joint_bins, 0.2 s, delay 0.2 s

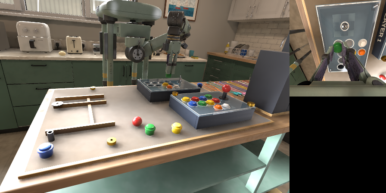R joints -91 112 63 130 56 96 -131, 520 95 131, -1 1 -100, 100 -8 -1, 23. Torso joints 607. Base. Camera 1235 -357 305, -85 38 -38, 38 92 8

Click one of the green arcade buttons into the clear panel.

128 128 128 128 128 128 128 28 128 128 128 128
